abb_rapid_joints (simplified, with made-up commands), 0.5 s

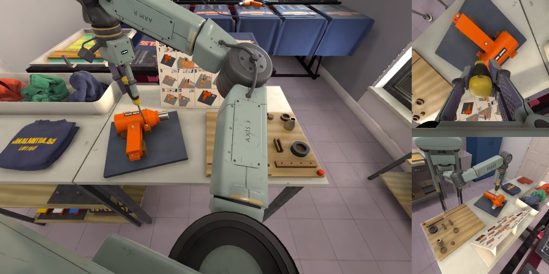R joints -5 109 -71 83 -71 109 -70, 564 403 243, -2 1 -100, 28 96 1, 30. Torso joints 610. Base. Head 20 50. Camera 228 26 536, 60 22 -77, 34 -94 0
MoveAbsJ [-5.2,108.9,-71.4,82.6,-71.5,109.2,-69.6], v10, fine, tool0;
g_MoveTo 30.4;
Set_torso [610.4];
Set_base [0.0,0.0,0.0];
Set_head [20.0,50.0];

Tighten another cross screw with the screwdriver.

MoveAbsJ [-5.2,109.2,-71.9,82.2,-71.1,109.9,-126.1], v10, fine, tool0;
g_MoveTo 21.5;
Set_base [0.0,-0.1,0.0];
